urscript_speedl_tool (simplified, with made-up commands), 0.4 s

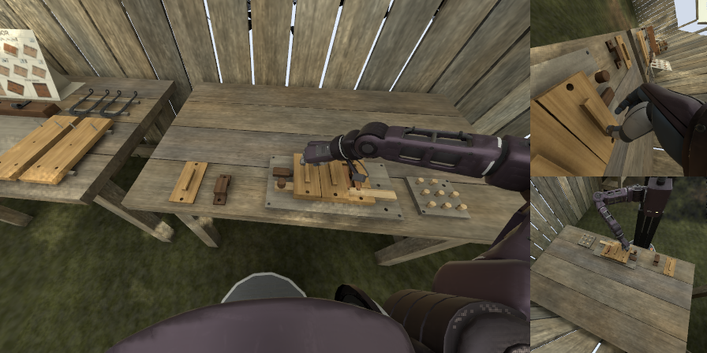R 141 436 358, 2 91 41, -100 -1 8, 12, tips 12 22 104, 13 57 105, 6 36 61, -8 34 53, -19 33 48. Base. Camera 536, 0 82 58, 100 0 0

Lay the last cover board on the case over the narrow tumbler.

speedl(in_tool([0.000, 0.000, -0.002, 0.00, 0.00, 0.00]), a=5)
rq_move(191)
set_thumb([0.000, -0.021, 0.004])
set_index([0.001, 0.025, 0.004])
set_middle([-0.002, 0.004, 0.028])
set_ring([0.000, 0.000, 0.003])
set_little([0.001, 0.000, 0.003])
set_base([0.000, 0.000, 0.000])
